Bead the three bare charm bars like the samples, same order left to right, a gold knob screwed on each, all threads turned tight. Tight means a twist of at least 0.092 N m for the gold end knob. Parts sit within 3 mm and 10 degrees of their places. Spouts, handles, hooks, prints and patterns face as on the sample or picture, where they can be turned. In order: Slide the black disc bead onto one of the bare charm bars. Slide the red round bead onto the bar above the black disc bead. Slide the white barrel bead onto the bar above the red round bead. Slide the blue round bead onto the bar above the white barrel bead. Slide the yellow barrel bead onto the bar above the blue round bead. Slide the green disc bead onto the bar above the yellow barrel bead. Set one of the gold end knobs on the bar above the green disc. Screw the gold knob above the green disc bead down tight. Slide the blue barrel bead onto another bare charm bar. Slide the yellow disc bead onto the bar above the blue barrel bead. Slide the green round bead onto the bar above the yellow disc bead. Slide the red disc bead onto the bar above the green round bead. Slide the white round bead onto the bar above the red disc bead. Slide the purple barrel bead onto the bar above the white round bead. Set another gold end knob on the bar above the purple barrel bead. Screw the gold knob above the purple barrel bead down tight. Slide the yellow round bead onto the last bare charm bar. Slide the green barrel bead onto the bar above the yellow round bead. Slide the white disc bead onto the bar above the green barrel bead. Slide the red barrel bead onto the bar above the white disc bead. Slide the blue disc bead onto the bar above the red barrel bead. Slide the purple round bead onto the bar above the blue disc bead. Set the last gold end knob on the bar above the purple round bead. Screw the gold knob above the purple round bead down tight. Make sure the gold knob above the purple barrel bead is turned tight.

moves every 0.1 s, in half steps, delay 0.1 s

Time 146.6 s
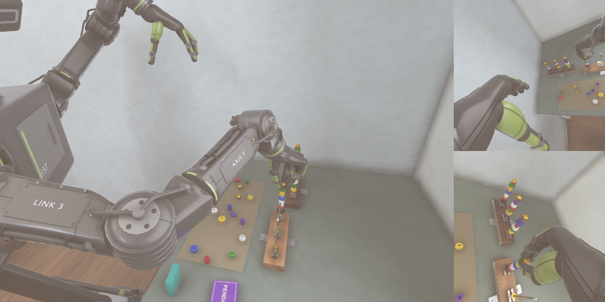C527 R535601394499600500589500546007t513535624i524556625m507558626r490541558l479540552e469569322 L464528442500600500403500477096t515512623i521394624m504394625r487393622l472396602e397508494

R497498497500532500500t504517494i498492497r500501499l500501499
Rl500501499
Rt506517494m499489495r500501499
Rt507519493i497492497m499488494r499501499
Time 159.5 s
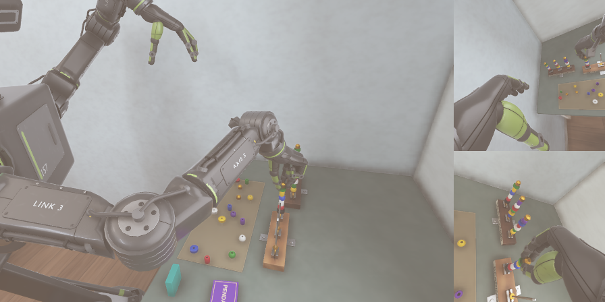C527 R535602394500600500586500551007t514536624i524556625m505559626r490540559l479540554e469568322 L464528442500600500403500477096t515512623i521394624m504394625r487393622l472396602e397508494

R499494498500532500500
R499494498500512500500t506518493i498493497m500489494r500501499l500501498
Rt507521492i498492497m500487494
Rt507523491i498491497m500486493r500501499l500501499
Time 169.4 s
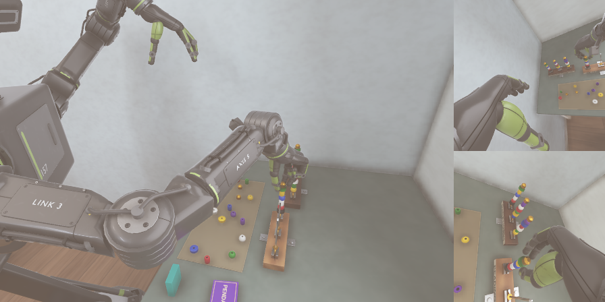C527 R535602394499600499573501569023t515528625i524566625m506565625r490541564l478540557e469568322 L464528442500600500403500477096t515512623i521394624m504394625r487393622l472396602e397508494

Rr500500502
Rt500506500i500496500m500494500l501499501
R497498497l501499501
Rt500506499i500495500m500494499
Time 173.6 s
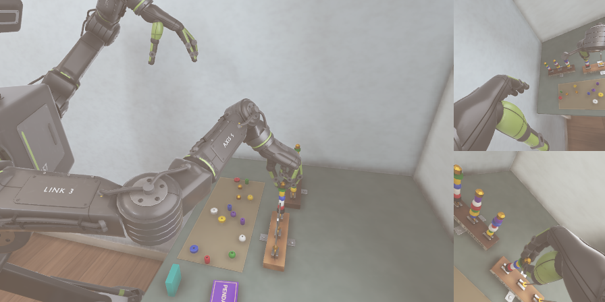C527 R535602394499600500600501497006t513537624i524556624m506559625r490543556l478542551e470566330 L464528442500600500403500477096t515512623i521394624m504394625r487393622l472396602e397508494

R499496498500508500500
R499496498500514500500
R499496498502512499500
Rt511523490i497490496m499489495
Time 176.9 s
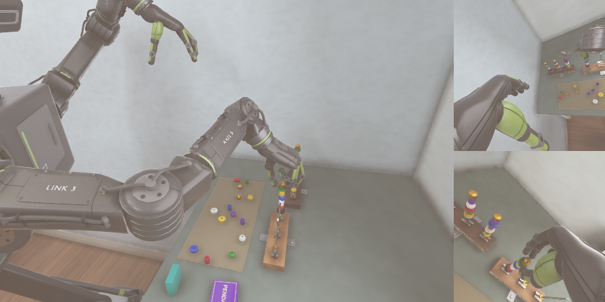C527 R534602395499600499600501499020t515530624i523565625m506565625r490540566l478539559e470567330 L464528442500600500403500477096t515512623i521394624m504394625r487393622l472396602e397508494

R499498496500426500500t500499500i501500500m500500501r500500501
R499496498502424499500i500501500m500501500
R499498498502424499500
R499498498500428500500
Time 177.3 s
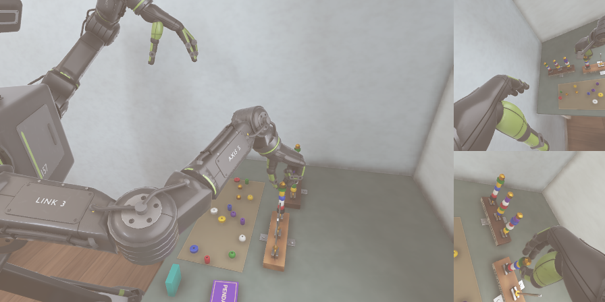C527 R535602394499600500585501553021t515529624i524565625m506565625r490540566l478539559e469569322 L464528442500600500403500477096t515512623i521394624m504394625r487393622l472396602e397508494

R497496499500456500500
R498498501502484499500
R497498499
hold
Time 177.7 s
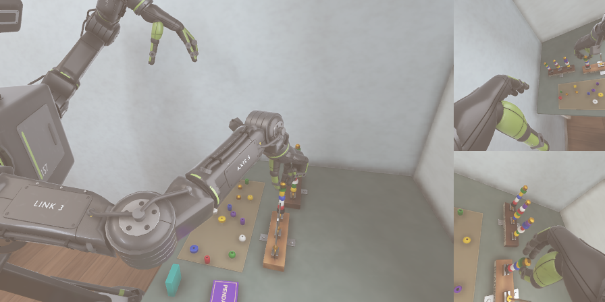C527 R535601394500600501572500569021t515529624i523565625m506565625r490540567l478539559e469569322 L464528442500600500403500477096t515512623i521394624m504394625r487393622l472396602e397508494

Rt500504500i500497500m500496500
R499498496498500501500
R498498494i500497500m500496500
Rt500503500i500497500m500496500
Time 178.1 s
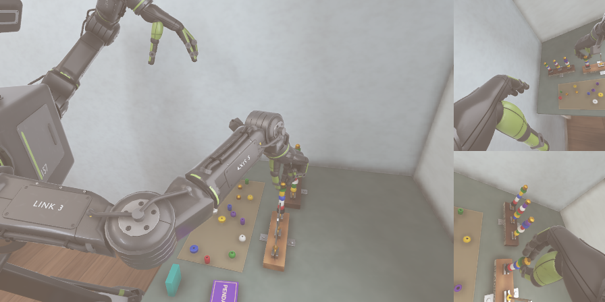C527 R535601394499600500572501569015t515533624i523562625m506562625r490540567l478539559e469569322 L464528442500600500403500477096t515512623i521394624m504394625r487393622l472396602e397508494

Rt500503500i500497500m500496500
Ri500496500m500498500
Rt500503500i500501500m500501500
Rt500504499i500499500m500497499r500500499
Rt501512496i499494498m500492497r500500497l500500498
Rt502519493i498490497m500489495l501500497
Rt502518493m499489495r500500497
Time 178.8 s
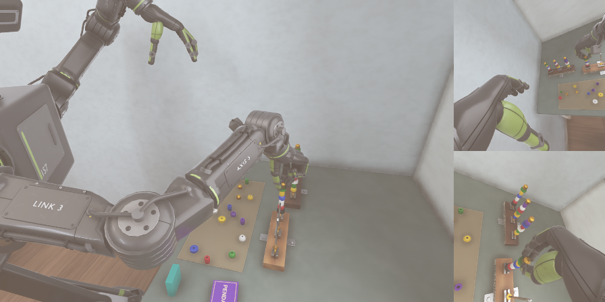C527 R535601394499600500572501569008t515536624i524560625m506559625r490540565l478539558e469569322 L464528442500600500403500477096t515512623i521394624m504394625r487393622l472396602e397508494

Rt502519493i498490497m499489495r500500497l501501498
R497498499500504500500t502519492r500500497l501501498
R497496499500524500500i499490496r500500497l500500498e502490499
R497496499499544498500r500500497l500500498
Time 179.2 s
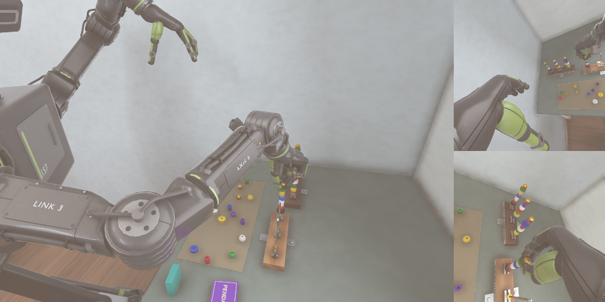C527 R535601394499600500577501563007t515537623i524559625m506558625r490540561l479540555e469568321 L464528442500600500403500477096t515512623i521394624m504394625r487393622l472396602e397508494

R497496499499554498500
R499496498500552500500r500501497l500501498
R499496498500532500500t504514496i498494498m500492497l500501498
R499496498500512500500
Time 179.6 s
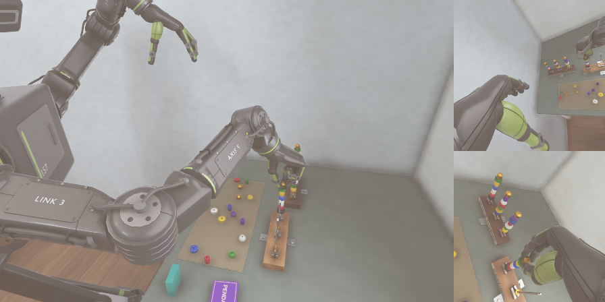C527 R534601394499600499594501534006t513537623i524558625m506558625r490541558l478541552e469567323 L463528442500600500403500477096t515512623i521394624m504394625r487393622l472396602e397508494

Rt506515495i498493498r500501499l500501499
R499498498t506518493i498492497m500490495l500501499
R499498498500502500500t507521491i497490496m500488494r500501499
R497498499500514500500r499501499
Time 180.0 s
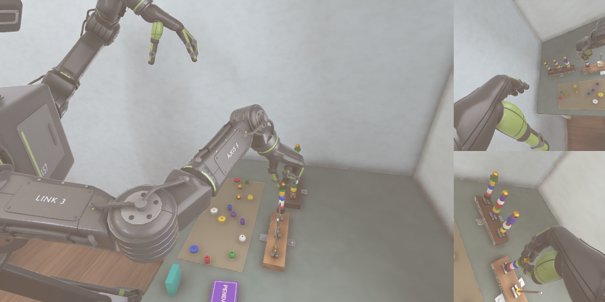C527 R535601394499600500594501533006t513537624i524558625m506558625r490541557l478542551e469567324 L464528442500600500403500477096t515512623i521394624m504394625r487393622l472396602e397508494

R498498501499524498500t507521491r499502499
R498498501499518498500
hold
hold
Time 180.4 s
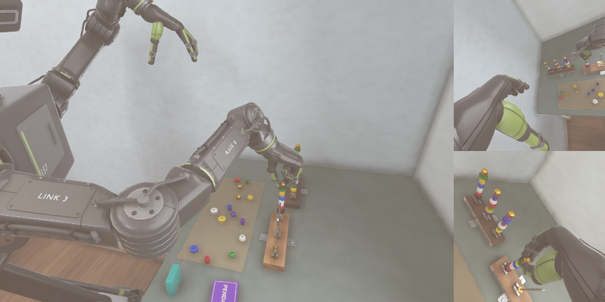C527 R535601394500600499598500522007t513537623i524558625m507558625r490543556l478542551e469567325 L464528442500600500403500477096t515512623i521394624m504394625r487393622l472396602e397508494

R497498499500514500500
R498496501500526500500t509522491
R498496501500518500500
R498498501500506500500
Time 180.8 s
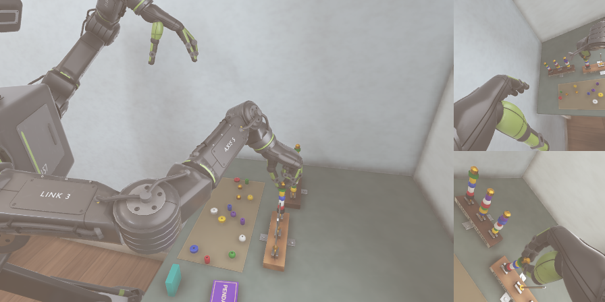C527 R535601394499600499599501510007t513537624i524559625m507558625r490543556l478542551e470567328 L464528442500600500403500477096t515512623i521394624m504394625r487393622l472396602e397508494

hold
hold
hold
hold
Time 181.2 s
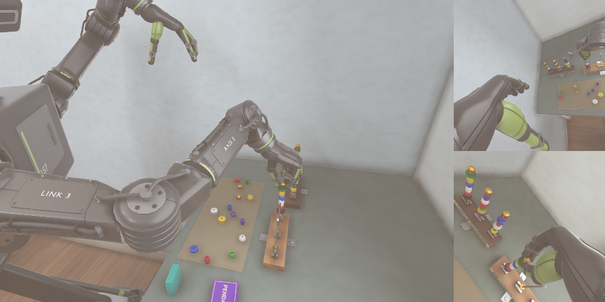C527 R535601394499600499600501510007t513537624i523559625m507558625r490543556l478542551e470567328 L464528442500600500403500477096t515512623i521394624m504394625r487393622l472396602e397508494

R498498501500496500500t509520492m498490495
R498498501500492500500t504509497i499495498m499495498
R498498501502486499500t500499500i500501500m501501500
R498498501502476499500t500498500i500503500m501503500
